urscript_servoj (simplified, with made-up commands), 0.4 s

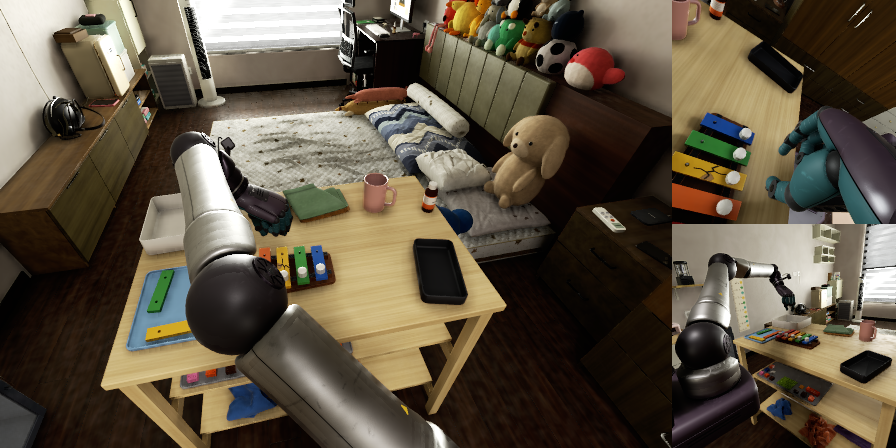R joints -55 56 -48 47 4 102 112, 569 265 224, 4 1 -100, -3 -100 -1, 16, tips 16 25 124, 16 68 125, 6 43 74, -10 40 66, -21 39 59. Torso joints 657. Camera 27 152 724, 75 -4 -67, -5 -100 0
servoj([-0.9670, 0.9805, -0.8372, 0.8146, 0.0692, 1.7716, 1.9574])
rq_move(212)
set_thumb([0.016, 0.025, 0.124])
set_index([0.016, 0.068, 0.125])
set_middle([0.006, 0.043, 0.074])
set_ring([-0.010, 0.040, 0.066])
set_little([-0.021, 0.039, 0.059])
set_torso([0.657])

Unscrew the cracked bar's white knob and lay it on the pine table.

servoj([-0.8929, 1.0414, -0.8218, 0.6844, 0.0974, 1.8782, 1.9734])
rq_move(205)
set_thumb([0.015, 0.023, 0.124])
set_index([0.015, 0.071, 0.125])
set_middle([0.006, 0.043, 0.075])
set_ring([-0.010, 0.041, 0.066])
set_little([-0.021, 0.039, 0.060])
